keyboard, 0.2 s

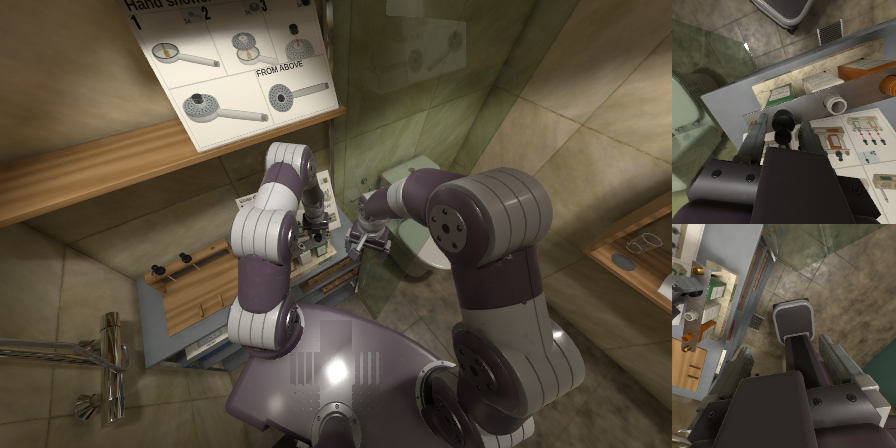R 89 608 324, 0 100 0, 94 0 -34, 94. L -75 776 494, 0 100 0, -100 0 -3, 45. Base. Camera 962, 0 82 58, 100 0 0

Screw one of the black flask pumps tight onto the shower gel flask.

L> r24 s1 q3
